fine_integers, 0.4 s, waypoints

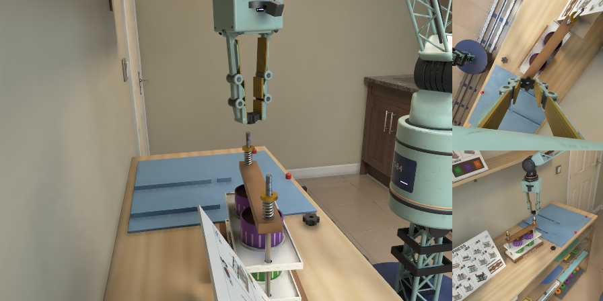R 773 337 312, -2 0 -100, 93 37 -1, 37. Camera 957 1107 486, -16 -93 -32, -98 17 -3
77261,33715,31164,-17493,-25945,135,3666

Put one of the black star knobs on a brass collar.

77687,33579,30085,-17053,-26342,80,3092
